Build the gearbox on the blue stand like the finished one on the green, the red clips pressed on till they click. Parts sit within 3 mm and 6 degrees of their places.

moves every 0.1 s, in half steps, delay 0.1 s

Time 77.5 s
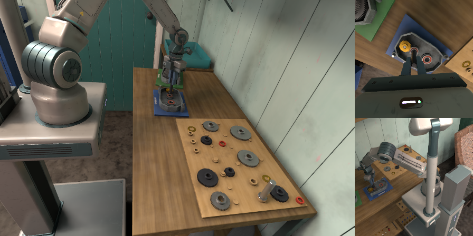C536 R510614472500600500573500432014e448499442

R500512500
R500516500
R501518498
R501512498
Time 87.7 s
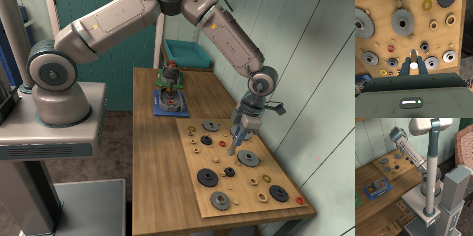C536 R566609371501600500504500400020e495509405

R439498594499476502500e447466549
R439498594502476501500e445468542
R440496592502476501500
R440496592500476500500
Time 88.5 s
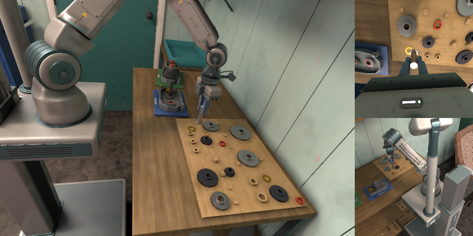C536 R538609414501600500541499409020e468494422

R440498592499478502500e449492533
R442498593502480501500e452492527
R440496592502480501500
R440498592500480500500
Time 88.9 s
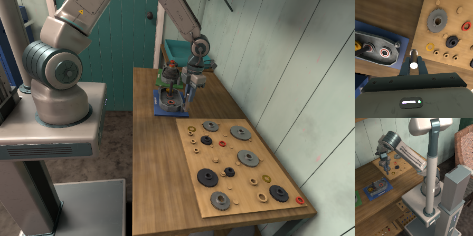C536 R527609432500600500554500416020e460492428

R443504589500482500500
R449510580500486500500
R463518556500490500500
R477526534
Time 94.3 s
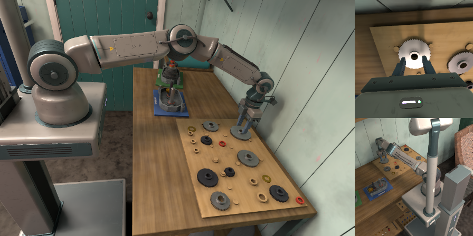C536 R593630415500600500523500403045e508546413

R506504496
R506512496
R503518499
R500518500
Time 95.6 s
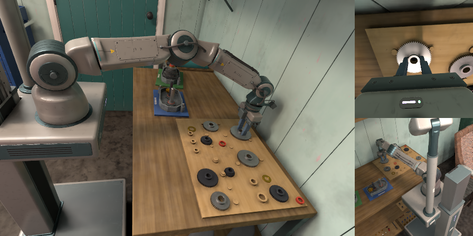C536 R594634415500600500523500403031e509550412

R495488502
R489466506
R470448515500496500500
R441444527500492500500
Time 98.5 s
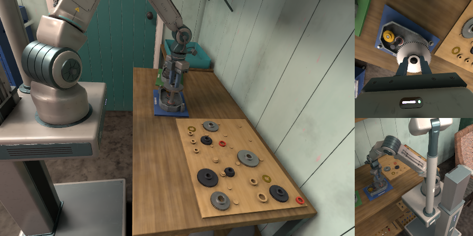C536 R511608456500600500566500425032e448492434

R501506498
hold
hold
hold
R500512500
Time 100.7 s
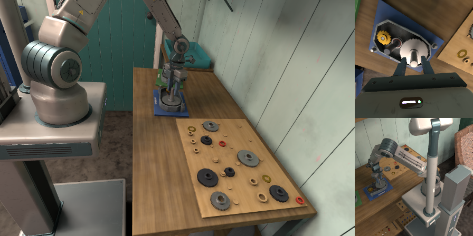C536 R512614456500600500566500425040e451496437

R524412454500514500500e484460456
R540446430500518500500e507476464
R552480413499520502500e529492473
R555506406499522502500e543504481
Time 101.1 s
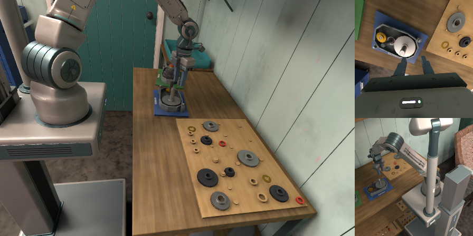C536 R519599441500600500556500417040e450488427

R555522406500522500500e551510487
R553530405500524500500e557518489
R554532408500526500500
R554534408500526500500
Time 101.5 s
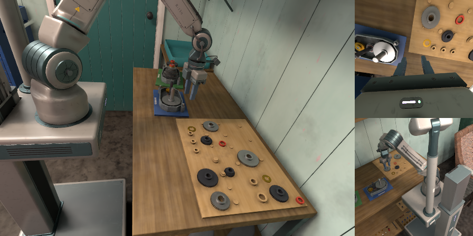C536 R531604421499600500540500408040e462491424

R554534408500526500500
R552534407498526499500
R552534407498526499500e563536479
R553534410501526498500e565540475
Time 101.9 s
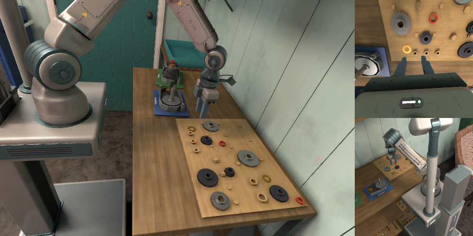C536 R542612401499600500521500402040e476498420

R554534408501524498500e565540469
R552532407500524500500e565542464
R552534407500524500500e564546462
R554534408500522500500
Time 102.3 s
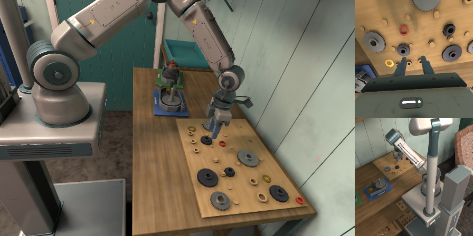C536 R554619381499600500503500400040e490507412

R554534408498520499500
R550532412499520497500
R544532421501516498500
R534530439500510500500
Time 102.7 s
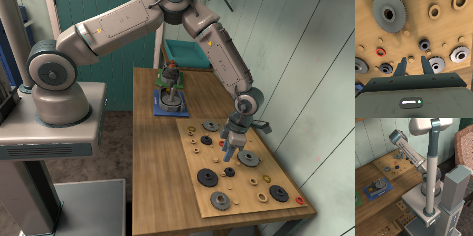C536 R564626362500600500489500401040e502518401

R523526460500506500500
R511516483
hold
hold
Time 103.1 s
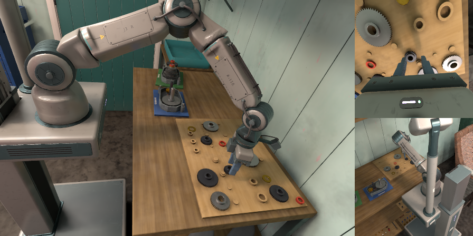C536 R567630356500600500486500401040e506523397

hold
hold
R499492517500498500500e495498517
R500486537500494500500
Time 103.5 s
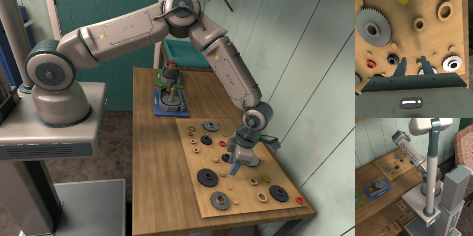C536 R567630357500600500486500401040e506523397

R501488555498488499500
R501498559498484499500
R502508551500488500500
R501512535
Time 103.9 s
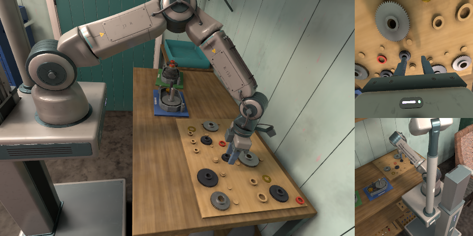C536 R568629368500600500495500400040e503521403

R499510517500498500500
R500504506
hold
hold
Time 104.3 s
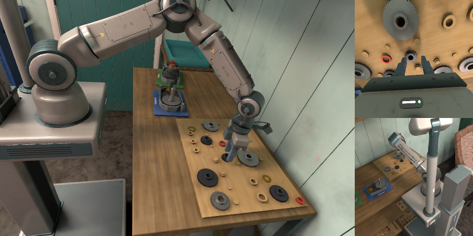C536 R568630372500600500497500400040e503522406

R500492504
R502486512500498500500
R501494513
R501508509500498500500
R500510504
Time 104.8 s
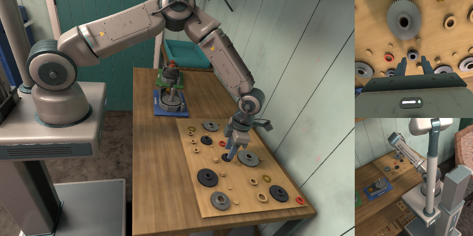C536 R568629374500600500498500400040e502521407

R502504501
hold
hold
R501512498
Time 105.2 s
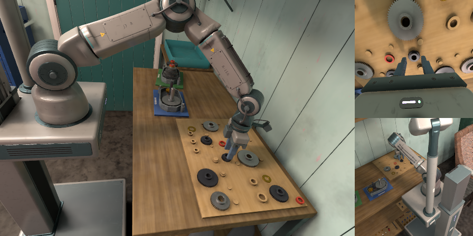C536 R568630374500600500498500400040e502522407

R501522498
R501522498
R500512500
R499504502
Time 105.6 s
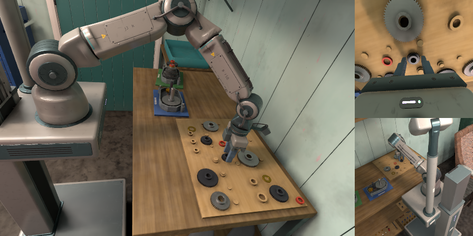C536 R568634374500600500498500400040e503524406

R500502500
hold
R500500500
R499500502502500501461
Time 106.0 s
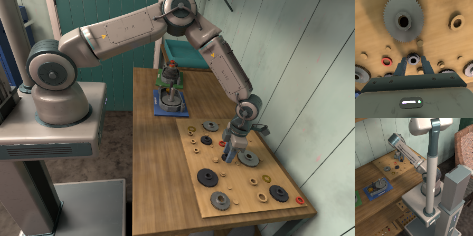C536 R568634374500600500498500400040e504524406

hold
R501500498500500500500
hold
R500496500
R498474506500498500500e490488509
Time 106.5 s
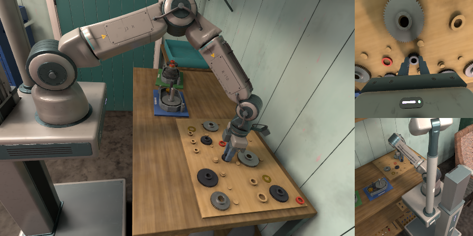C536 R568634374500600500498500400025e504524406

R493452512500496500500e479470515
R478442536500490500500e465454527
R462446560500484500500
R452458579500480500500
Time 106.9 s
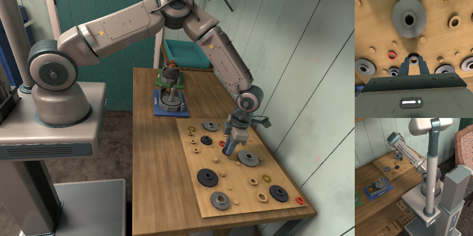C536 R565625379500600500504500400025e497515411

R447468586500478500500
R444476587499474502500
R445478590499474502500e444466541
R445478590500474500500e443468539
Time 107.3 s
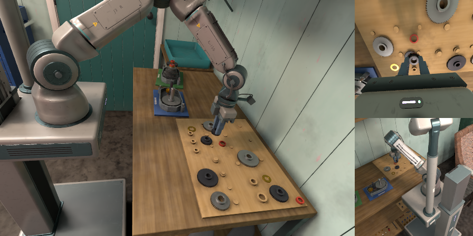C536 R554618398500600500521500402025e484506420

R445478590500472500500e440468534
R445478590500470500500e443470528
R445478590500470500500e444474524
R446478588500470500500e445476522
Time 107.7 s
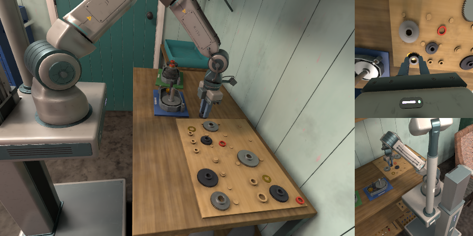C536 R542613417500600500542500409025e471499426

R446478588502470501500e448478521
R445478590502472501500
R445478590500472500500
R445480590499472502500
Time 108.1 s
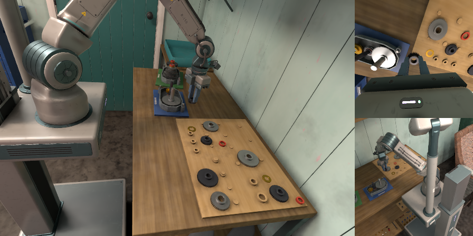C536 R532609434500600501558500419025e463495429

R445478590499474502500
R446478588500476500500
R446480588500476500500e455496518
R449484585502478501500e460502522
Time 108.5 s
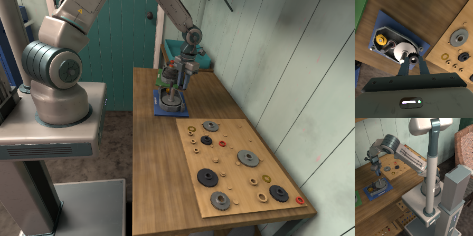C536 R520605454500600500573500432025e453493433

R453492576502482501500e467506521
R466508555500490500500e481510518
R480520533500496500500
R492516514
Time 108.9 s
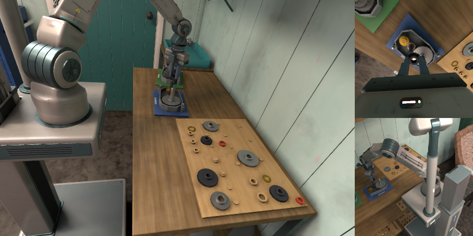C536 R510604471500600500582500442025e446495438

hold
hold
hold
R503506499
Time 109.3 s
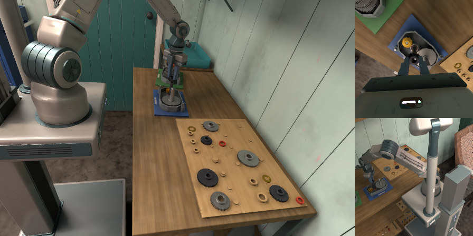C536 R509606472500600500582500442025e446495438

R503512499
R501516498
R501514498
R500508500
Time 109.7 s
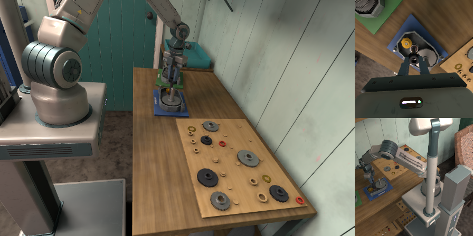C536 R510608472500600500582500442025e447496439

hold
hold
hold
R500516500
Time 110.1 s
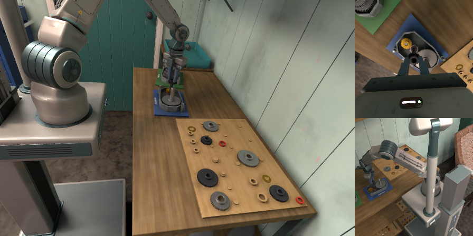C536 R510609472500600500582500442025e447497440

R500532500
R500548500
R501554498
R499554497
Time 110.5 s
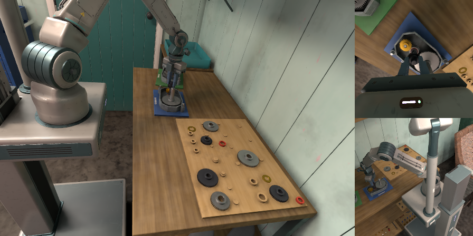C536 R510618472500600500582500442025e450501443

R499548497
R500536500
R500526500500500500511
R500512500
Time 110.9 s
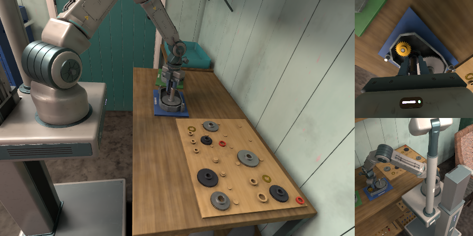C536 R510627472500600500582500442035e453505445

hold
R500500500
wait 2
R500474500e484488498
R501444498
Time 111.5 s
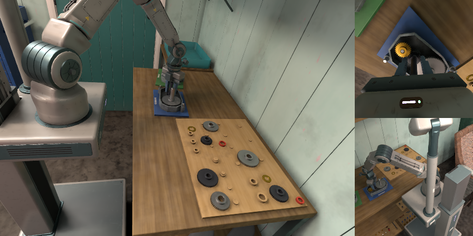C536 R510627472500600500582500442036e454506445

R499416497
R504402495500500500509
R516400483500506500500
R533412462500514500500
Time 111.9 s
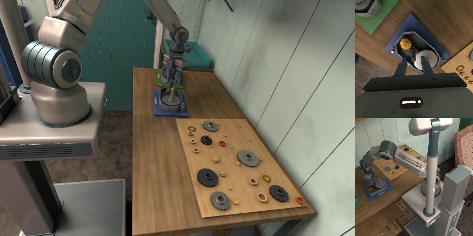C536 R510608471500600501582500442045e448497440

R552444439500518500500e510480472
R566476426500520500500
R571502419497522501500
R572516415497524501500
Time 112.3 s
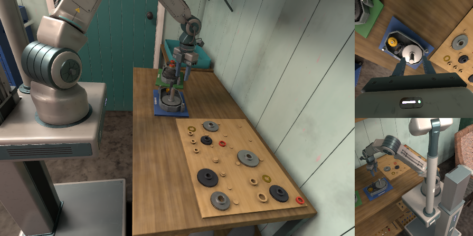C536 R524599455500600500571500430045e453493432

R572526417500524500500
R571530419501524498500
R568532420500526500500e559530494
R568532420500526500500e560534492
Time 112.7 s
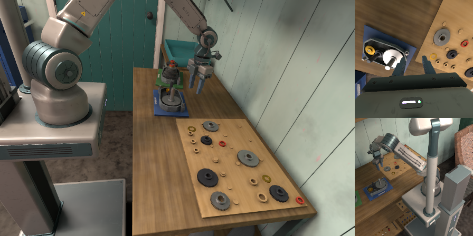C536 R537604439500600500559500419045e462496430

R571530419500526500500e562534487
R572530417501526498500
R571530419500526500500
R568532420500526500500
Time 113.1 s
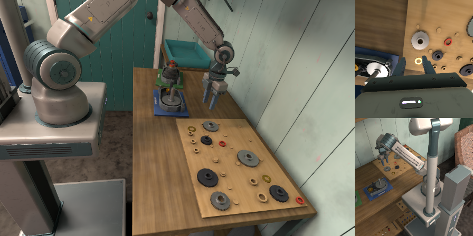C536 R554611420499600500540501408045e480506426

R569530418498526499500
R569530418499526497500
R571530419501524498500e560556465
R571530419500524500500
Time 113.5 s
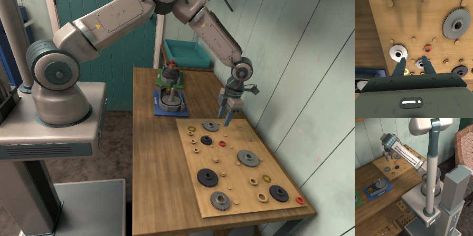C536 R567617404500600500523500403045e490513421

R571530419500522500500
R568530420501522498500
R565530423501518498500
R559530432500516500500
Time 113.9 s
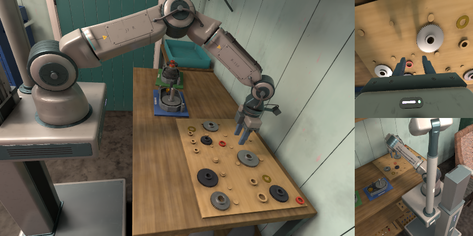C536 R583625385500600500506500400045e506530407

R546530448500510500500
R530526465501506498500
R513514484
hold
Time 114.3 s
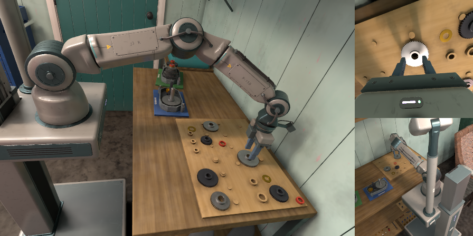C536 R590630376500600501500501400045e511539399

R500500500
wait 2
R503510499
R503520499
R501522498
